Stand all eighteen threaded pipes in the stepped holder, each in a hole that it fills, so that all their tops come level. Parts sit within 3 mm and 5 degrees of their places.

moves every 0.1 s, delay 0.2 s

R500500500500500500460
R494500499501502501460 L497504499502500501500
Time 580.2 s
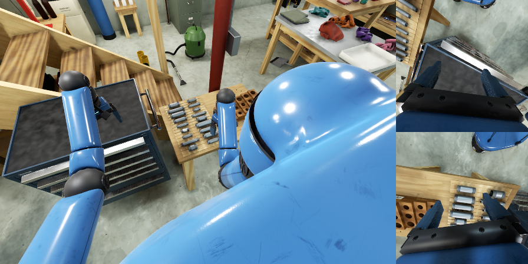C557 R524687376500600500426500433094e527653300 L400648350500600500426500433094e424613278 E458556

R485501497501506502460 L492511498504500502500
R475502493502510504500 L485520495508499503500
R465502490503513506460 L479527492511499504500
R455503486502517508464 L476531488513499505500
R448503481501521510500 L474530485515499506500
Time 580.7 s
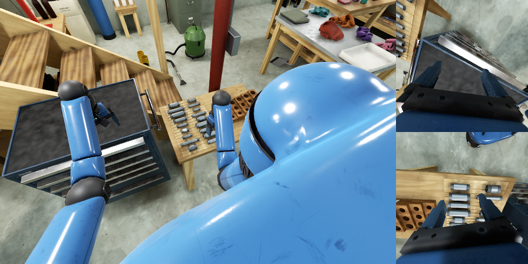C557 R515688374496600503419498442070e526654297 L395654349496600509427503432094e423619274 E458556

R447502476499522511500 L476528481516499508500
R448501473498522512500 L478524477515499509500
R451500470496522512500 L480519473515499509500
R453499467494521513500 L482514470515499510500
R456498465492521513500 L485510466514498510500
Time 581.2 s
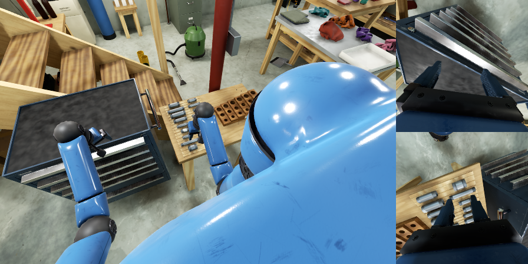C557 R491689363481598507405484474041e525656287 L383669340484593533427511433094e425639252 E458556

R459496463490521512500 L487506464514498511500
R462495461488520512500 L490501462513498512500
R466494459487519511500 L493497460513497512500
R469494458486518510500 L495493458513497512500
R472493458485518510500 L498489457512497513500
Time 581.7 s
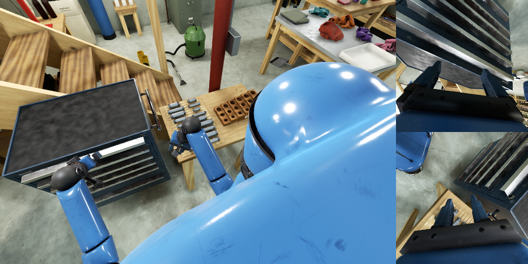C557 R465687341461592502410461521041e528656276 L375673319464574557426514434094e436653224 E458556

R475492457483517509500 L501484455512497513500
R478491456482516508500 L504480454512497513500
R481491456481516506500 L507477454511496514500
R484490456480516505500 L509473454510496515500
R487489457479515504500 L511469454510496515500
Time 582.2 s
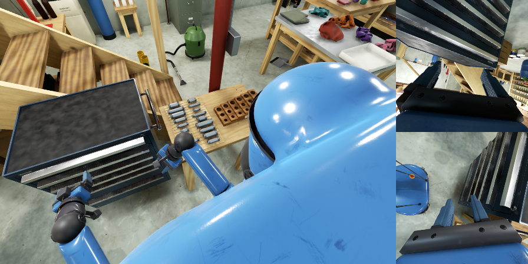C557 R451683317446584490430462561041e536656269 L376664294445548569426511433094e455656196 E458556

R489490457479514503500 L513465454510496515500
R492491460480512502500 L515463457509495515500
R494493465481510501500 L515464461508495514500
R496495473485508501500 L513469469507497511500
R497499481490505501500 L509476478505497508500
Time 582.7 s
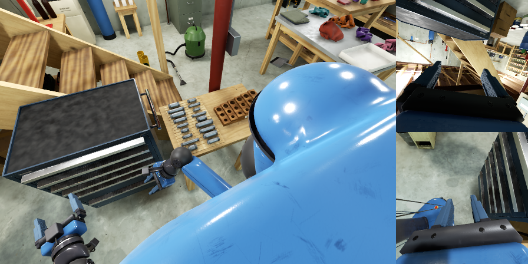C557 R445678294438575476452488587041e545654265 L383645269430517569430503429094e478645174 E458556

R497501490494502500500 L505485487503498505500
R498502496 L502494495
L500499498500500501500
R499501500
L500500500
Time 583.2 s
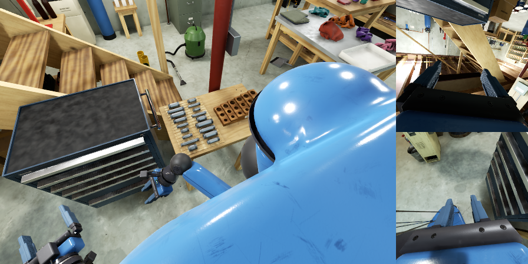C557 R444678287436571470458500591041e548653265 L387636260427506568432500426094e489637167 E458556

hold
hold
B501497500
B503490499
B506480499
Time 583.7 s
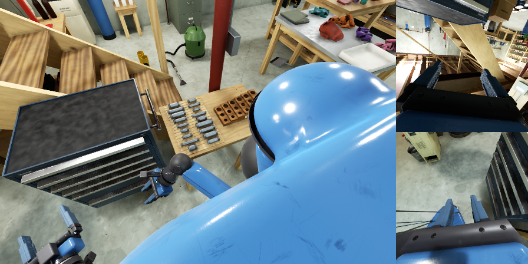C557 R443678287436571470458500591041e548653265 L387636260427505568432500426094e489637167 E458556

B509470498
B512461497
B514453497
B516447497
B517443496
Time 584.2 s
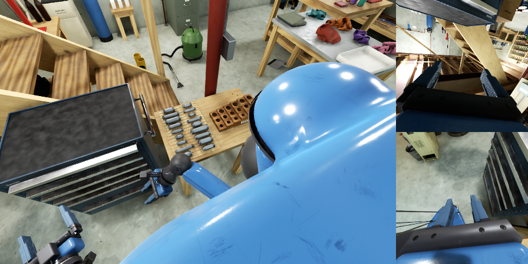C556 R444678287436571470458500591041e547653263 L387636261427505568432500427094e488637165 E458556

B518439495
B519437495
B519437496
B518439496
B517442496
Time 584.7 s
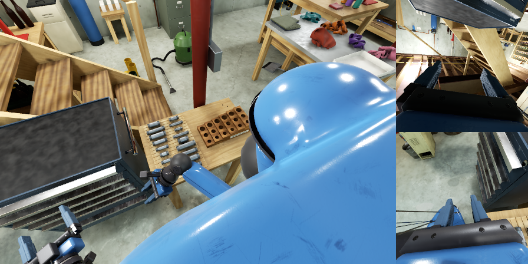C557 R443678287436571470458500591041e546653262 L387636260427505568432500427094e488637164 E458556

B516446496
B514453497
B512460498
B510469498
B507478498
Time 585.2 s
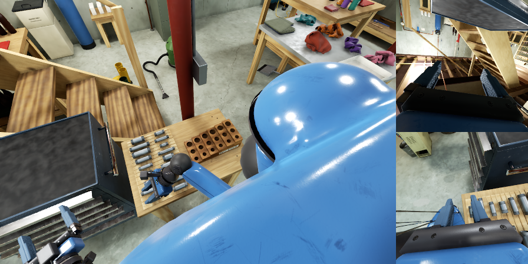C557 R443678286436570470458500591041e546653262 L387636260427505568432499426094e488637164 E458556

B503488499
hold
hold
hold
hold
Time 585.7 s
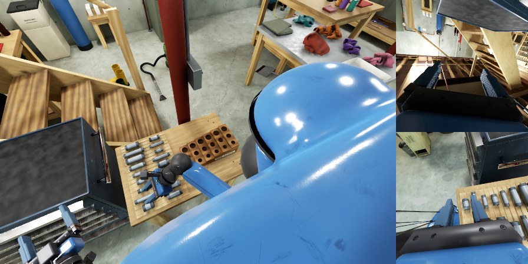C557 R443678287436571470458500591041e548653264 L387636260427505568432500426094e489637166 E458557

hold
hold
hold
hold
hold
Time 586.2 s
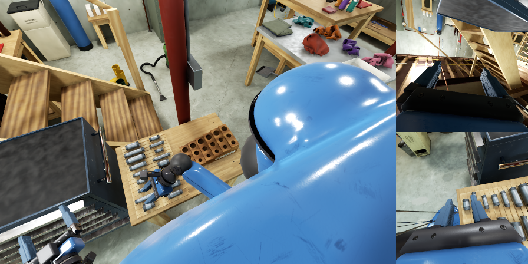C557 R443678287436571470458500591041e548653264 L387636260427505568432500427094e489637166 E458556

hold
R500501500 L500501500
R500507501e500507500 L500507501e500507500
R500515501e500516500 L500515501e500516500
R500521500e500521500 L500521500e500521500
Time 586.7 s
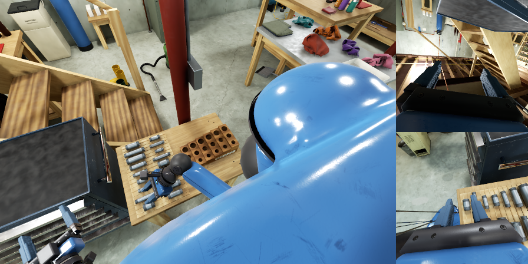C557 R443678287436571470458500591041e548653265 L387636260427505568432500426094e490637167 E458556

R500525500e501521499 L500525500e500521499
R500524499e501520499 L500524499e500520499
R500522499e501520500 L500521500e500520500
R501520500e500520500 L500520500e500520500
R501520501e500520500 L500520500e500520500
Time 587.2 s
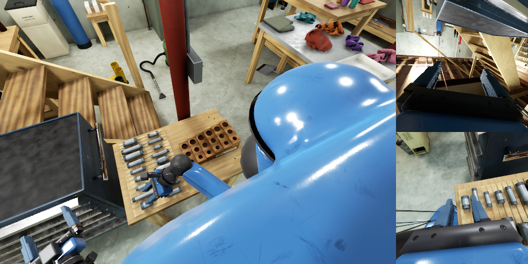C557 R443680287436571470458500591041e549652265 L387638260427505568432500426094e490636167 E458556

R500519500e500520500 L500519500e500520500
R500516500e499520501 L500516500e500520500
R500509500e499517501 L500510500e500517500
hold
hold
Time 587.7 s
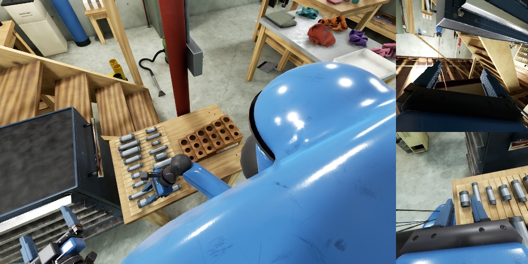C557 R444679287436571470458500591041e549652265 L387637260427505568432500426094e489636167 E458556

hold
R500501500
L500500500
R497504499
R492510498
R489518497
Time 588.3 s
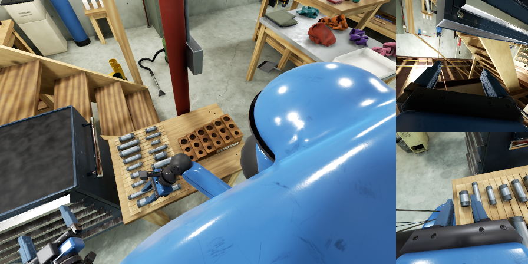C557 R443678287436571470458500591041e548653265 L387636260427505568432500426094e489637167 E458556

R491525497
R494527498
R497524499
R499518500
R501511500
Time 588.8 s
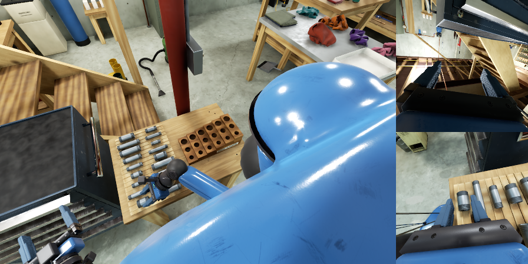C557 R439689285436571470457500591041e547654267 L387636260427505568432500426094e489637167 E458556

R501506500
R500503500
hold
hold
R500499500500500500481
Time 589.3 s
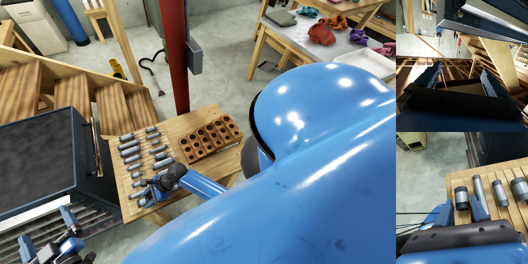C557 R439695285436571470458500591041e547653267 L387636260427505568432500426094e489637167 E458556

hold
R500500500
hold
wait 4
R501492501
R503483503501500499500
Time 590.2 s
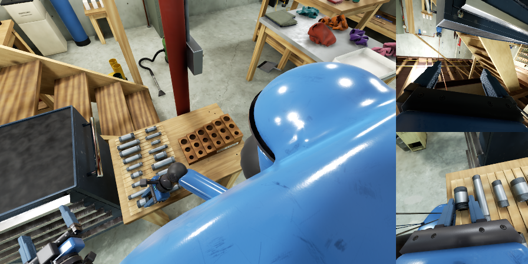C557 R439695285436571470458500591032e547653267 L387636260427505568432500426094e489637167 E458556

R509475509505500497500
R517472518509499494500
R528473529512500491500
R537476539515501488500
R543481544517501487500
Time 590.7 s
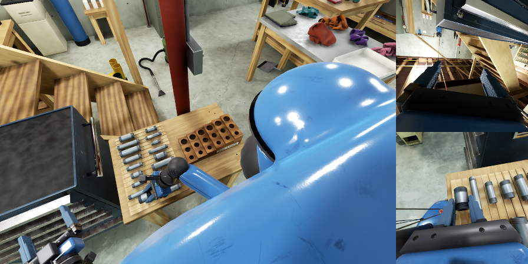C557 R443685290440576475457496590032e547653266 L387636260427505568432500426094e489637167 E458556

R544484546517501486500
R544487546516501486500
R544488546516502486500
R545489547515503485500
R545490547515503484500
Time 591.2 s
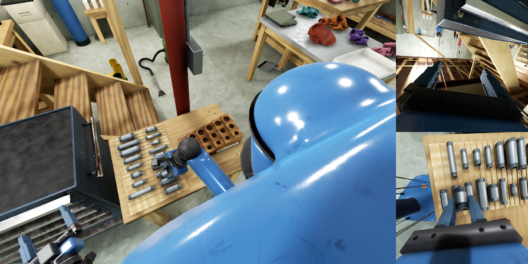C557 R465674313459591501455479587032e542654263 L387636260427505568432500427094e489637167 E458556

R545491547514502484500
R546491548513502483500
R546492548512503483500
R546492548512503482500
R547492548511502482500
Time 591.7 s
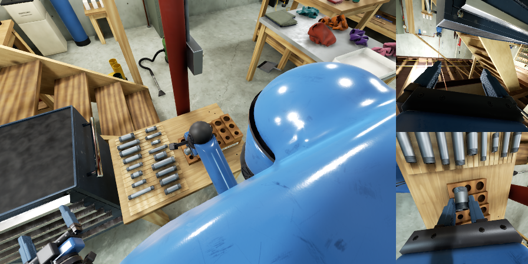C557 R490669339487595527452470582032e535655266 L387636260427505568432500427094e489637167 E458556

R547493548510502481500
R547494548510502481500
R546495547510501481500
R542496543509500480500
R537497537508500480500
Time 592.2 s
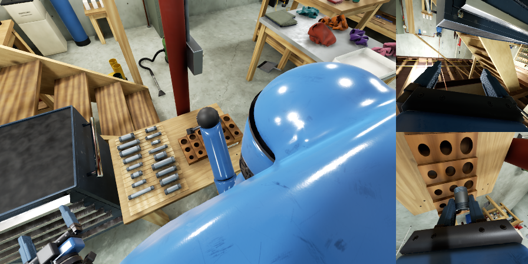C557 R513666363516588544446471579032e528656275 L387636260427505568432500427094e489637167 E458556

R527499527507500484500
R517500517505500488500
R509501509
R503501504501500498500
hold
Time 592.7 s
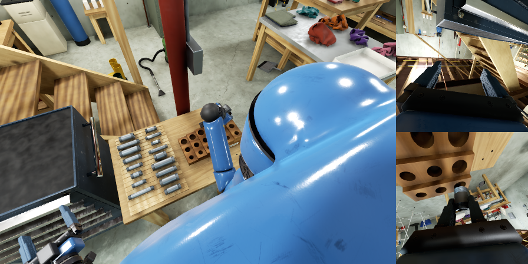C557 R533665383544571556438479576032e527656280 L387636260427505568432500427094e489637167 E458556

hold
hold
R500502501
R501504503500499501500
R501504504
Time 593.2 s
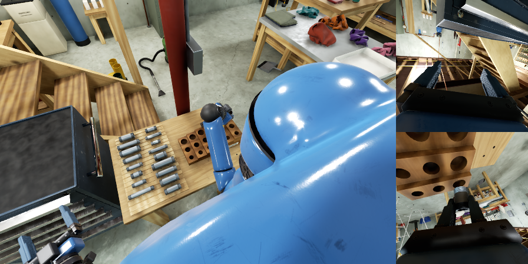C557 R534666384545569556438479575032e527656281 L387636260427505568432500426094e489637167 E458556

R501503503500500501500
R500504501
R500504500
R500505500
R500505499
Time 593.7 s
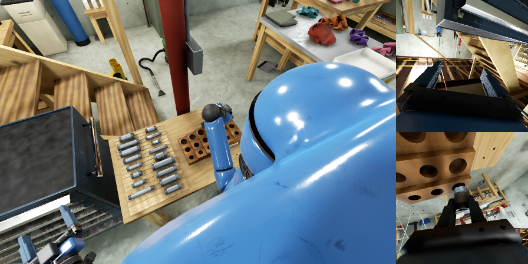C557 R534668386544570556438479575032e527656281 L387636260427505568432500426094e489637167 E458556

R500505499
R501505499
R501504499498500499500
R500506500496500498500
R500507501494500496500
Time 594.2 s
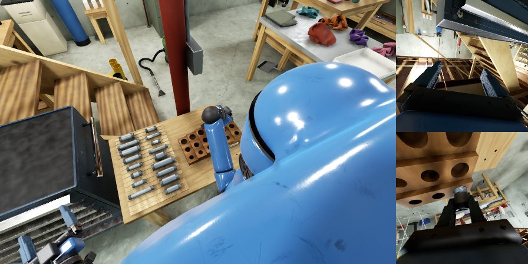C557 R534671386544570557437478575032e527656280 L387636260427505568432500426094e489637167 E458556

R499504501494500495500
R499504502494500495500
R499503502494500495500
R499503502495500495500
R499504502496500496500
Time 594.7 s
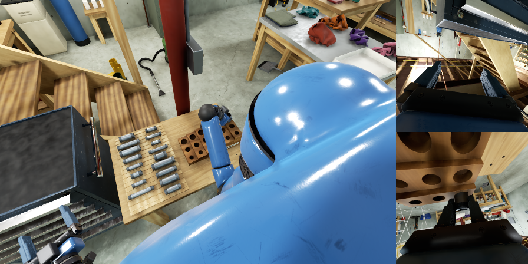C557 R534673386549572549436492577032e526656284 L387636260427505568432500426094e489637167 E458556

R500504501496500498500
R500503501
hold
hold
R500502500500500500510
R500501500500500500509
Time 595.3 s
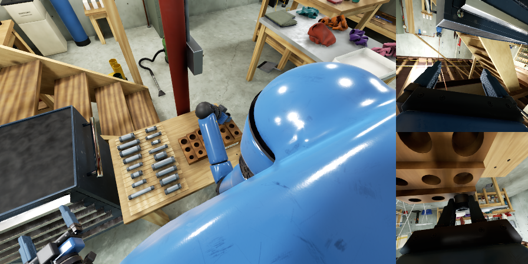C557 R533674387553572545436500577032e524656288 L387636260427505568432500426094e490637167 E458556

hold
R501500500
R501499500
R499497500
R493494496
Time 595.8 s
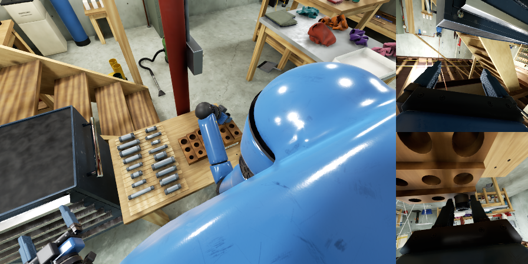C557 R533674387554572545436500577041e524656288 L387636260427505568432500426094e489637167 E458556

R486492490500500501500
R477492483500500507500
R468493477499501513500
R457497471499501519500
R450501467499501524493
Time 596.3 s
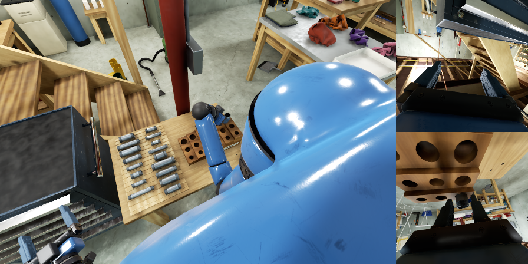C557 R527671382550574545436497577041e524656286 L387636260427505568432500426094e489637167 E458556

R448503466497500525500
R447504466496498525500
R447505466495498524500
R447507465493497523500
R447507466492497522500
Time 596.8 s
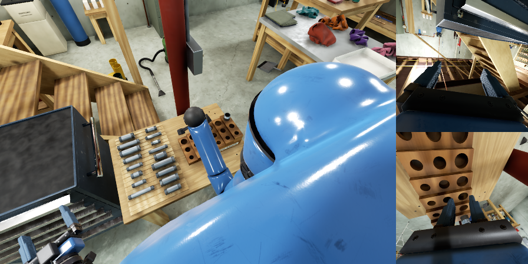C557 R501671365515590541442474577034e526656279 L387636260427505568432500426094e489637167 E458556

R447507466490497521500
R447508465488496520500
R448509465486496519500
R448509466484497518500
R448509467482497517500
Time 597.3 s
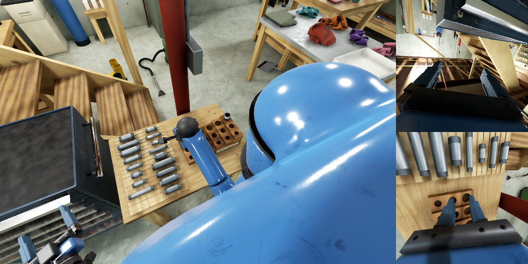C557 R472675346477594526450466580034e529656275 L387636260427505568432500426094e489637167 E458556

R449510467480497516500
R450510468479498515500
R454510471478500514500
R461509475478501513500
R472507483481501511500
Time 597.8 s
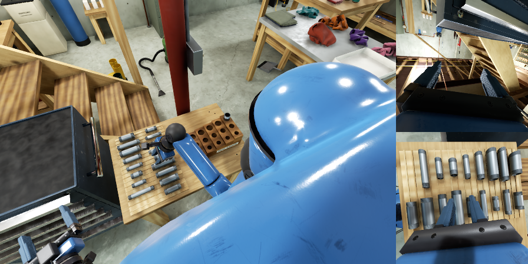C557 R444681327450586493454481587034e527656278 L387636260427505568432500426094e489637167 E458556

R482506490486501508500
R490504495493501505500
R496502498
hold
hold
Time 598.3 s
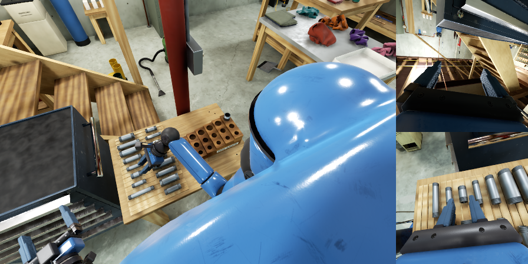C557 R430685319436571470458500591034e524656281 L387636260427505568432500426094e489637167 E458556

hold
R494502497
R488506495
R487512495
R489517496
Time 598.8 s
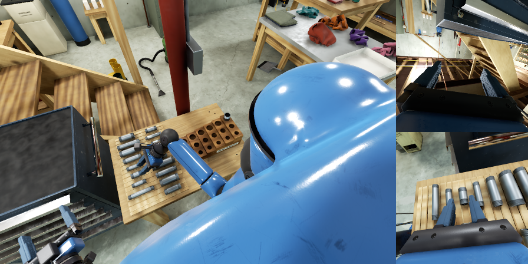C557 R428686317436571470457500591034e524656281 L387636260427505568432500426094e489637167 E458556

R494517497
R498514499
R500510500
R500506500
hold
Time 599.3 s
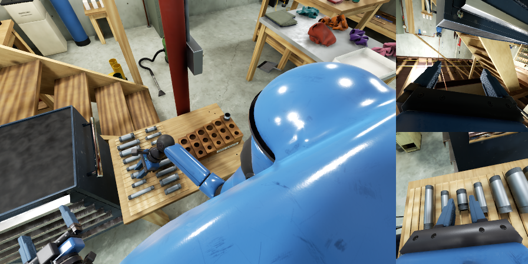C557 R424694316436571470458500591034e523656282 L387636260427505568432500426094e489637167 E458556

hold
R500500500499500500481
hold
R500500500500500500500
hold
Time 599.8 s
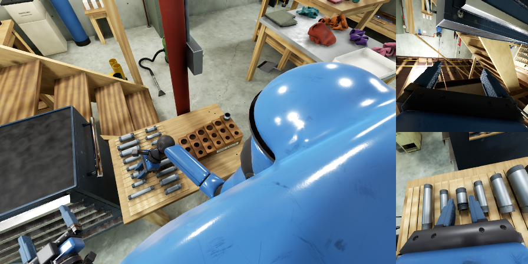C557 R424695316436571470458500591034e522656282 L387636260427505568432500426094e489637167 E458556

hold
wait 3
R501491500
R504482501501500499500
R513475506506501497500
R524471512511502494500
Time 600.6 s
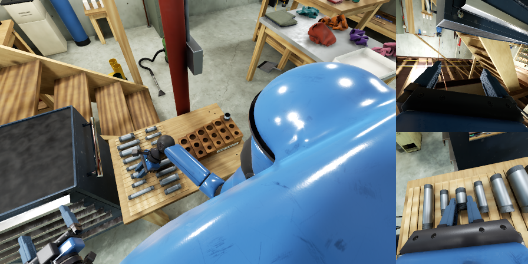C557 R424694316436571470458500591025e523656281 L387636260427505568432500426094e489637167 E458556

R538472519516503491500
R550475525520504489500
R557480528520505487500
R559484530519506486500
R560486530518507486500
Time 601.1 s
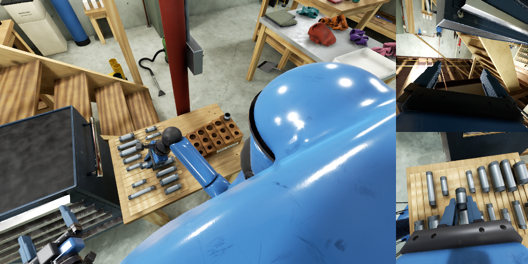C557 R438681323443581487460486591025e528656277 L387636260427505568432500427094e489637167 E458556

R560487531517508485500
R560489531515509483500
R561490531513509482500
R562490532511509481500
R562491532510509480500
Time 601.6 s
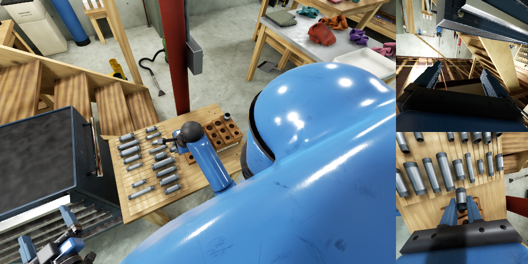C557 R474672341470592526465464587025e533656270 L387636260427505568432500427094e489637167 E458556

R562492531508508479500
R562492531506508477500
R562493531504508475500
R562494531503507475500
R557496528503506474500
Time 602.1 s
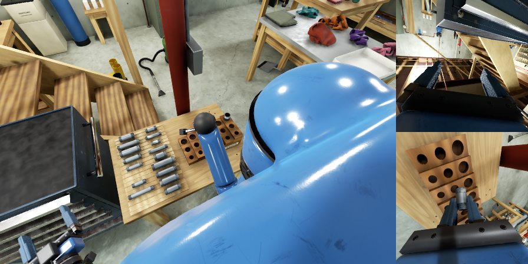C557 R507667358510590543465463586025e530656271 L387636260427505568432500427094e489637167 E458556

R550497524502505474500
R537499517501503478500
R524501511500502484500
R512501506500501491500
R504501503
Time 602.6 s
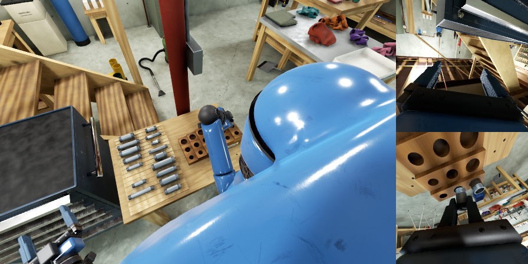C557 R534665371549575543460475588025e527656278 L387636260427505568432500427094e489637167 E458556

R501501501
hold
hold
hold
R500502499
R500504499500499501500
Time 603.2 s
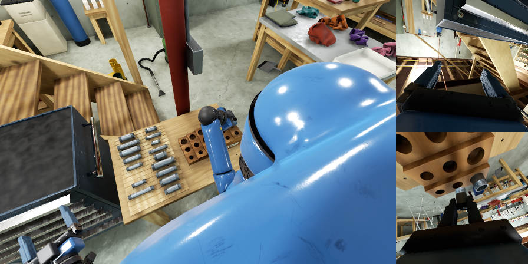C557 R539666374558569543459479589025e527656279 L387636260427505568432500426094e489637167 E458556

R501505499
R501505499500500501500
R500506499
R500506499
R500505499
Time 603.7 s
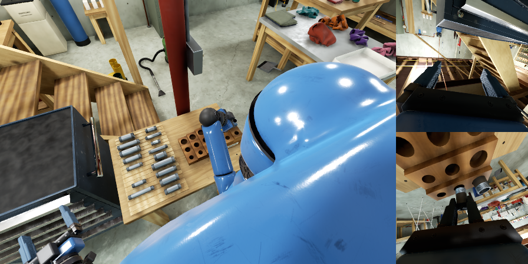C557 R539669374556570543459479589025e528656277 L387636260427505568432500426094e489637167 E458556

R500504499
R500504500498500499500
R500504500495500498500
R500504501493500497500
R500504501492500497500
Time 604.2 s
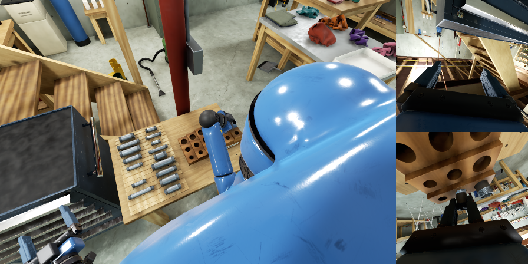C557 R539671373557570543458480589025e528656276 L387636260427505568432500426094e489637167 E458556

R499503501493500497500
R499504501494500497500
R499504501494500497500
R500504501495500498500
R500503501497500499500
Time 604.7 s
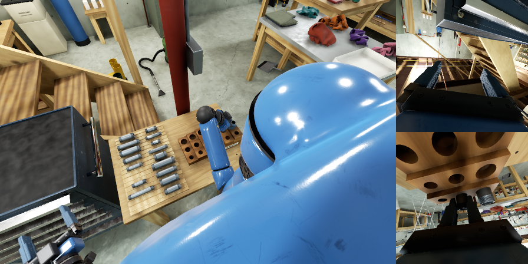C557 R538674374561572533457495590025e526656282 L387636260427505568432500426094e489637167 E458556

hold
hold
R500501501499500500510
R500501501499500500509
R500500500500500501500
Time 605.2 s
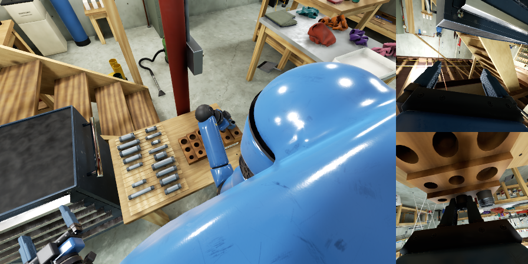C557 R538674375563572530458500591025e525656285 L387636260427505568432500426094e489637167 E458556

R500499500
R500498500
R500496500
R495491499
R487486498500500501500
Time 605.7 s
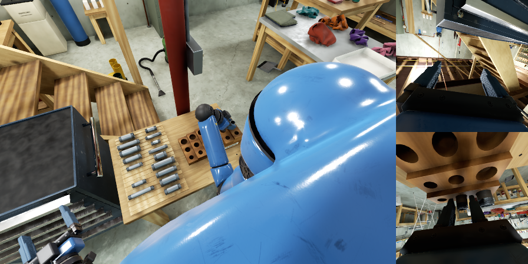C557 R538674375563572529458500591034e525656285 L387636260427505568432500426094e489637167 E458556

R474488500499498506500
R460495504497496512500
R448508507496495519500
R442520508494494524495
R440523506492494526500
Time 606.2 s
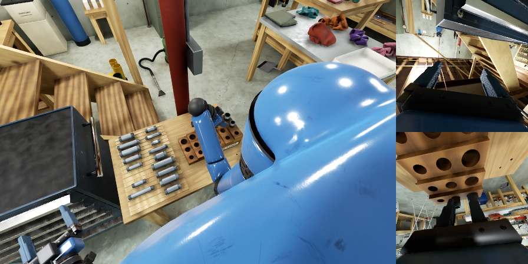C557 R524670376551580530454496589034e522655290 L387636260427505568432500426094e489637167 E458556

R440522503490494526500
R441519499489495526500
R442515495488497526500
R443511491487498526500
R445507489487498525500
